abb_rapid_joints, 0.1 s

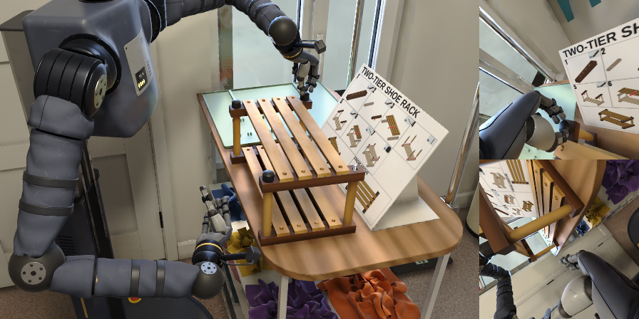R joints -14 32 -14 99 119 -79 55, 291 -99 129, -30 77 56, 24 63 -74, 96, tips 15 -12 123, 21 106 124, 4 106 125, -13 107 122, -28 104 102. L joints 88 60 -97 120 52 -101 118, 491 320 216, 1 -1 -100, -53 -85 0, 17, tips 15 -31 125, 24 -63 125, 6 -63 125, -10 -41 66, -21 -39 60. Torso joints 816. Base. Camera 461 -967 806, -11 83 -55, 99 12 -1
T_ROB_R: MoveAbsJ [-13.9,31.6,-13.7,99.0,119.5,-78.8,54.9], vmax, fine, tool0;
T_ROB_R: g_MoveTo 96.0;
T_ROB_R: Set_thumb [15.0,-12.1,123.0];
T_ROB_R: Set_index [21.1,105.7,124.2];
T_ROB_R: Set_middle [4.0,106.4,125.3];
T_ROB_R: Set_ring [-12.5,106.7,121.6];
T_ROB_R: Set_little [-28.2,104.4,102.2];
T_ROB_L: MoveAbsJ [88.2,59.7,-96.7,120.2,52.3,-100.8,118.2], vmax, fine, tool0;
T_ROB_L: g_MoveTo 16.9;
T_ROB_L: Set_thumb [14.6,-30.8,124.6];
T_ROB_L: Set_index [23.5,-62.6,125.1];
T_ROB_L: Set_middle [6.2,-62.9,125.4];
T_ROB_L: Set_ring [-9.6,-40.6,65.8];
T_ROB_L: Set_little [-21.3,-38.8,60.0];
Set_torso [816.4];
Set_base [0.0,0.0,0.0];

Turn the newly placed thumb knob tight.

T_ROB_R: MoveAbsJ [-14.0,31.6,-13.8,99.1,119.4,-78.8,54.9], vmax, fine, tool0;
T_ROB_R: Set_thumb [14.9,-12.0,123.1];
T_ROB_R: Set_index [21.1,105.6,124.3];
T_ROB_R: Set_middle [3.9,106.3,125.3];
T_ROB_R: Set_ring [-12.6,106.7,121.6];
T_ROB_R: Set_little [-28.2,104.3,102.2];
T_ROB_L: MoveAbsJ [86.7,55.5,-95.6,116.0,56.0,-107.6,129.0], vmax, fine, tool0;
T_ROB_L: g_MoveTo 16.7;
T_ROB_L: Set_thumb [14.5,-30.9,124.6];
T_ROB_L: Set_index [23.7,-62.2,125.9];
T_ROB_L: Set_middle [6.2,-62.8,125.3];
T_ROB_L: Set_ring [-9.7,-40.6,65.9];
T_ROB_L: Set_little [-21.1,-38.8,60.0];
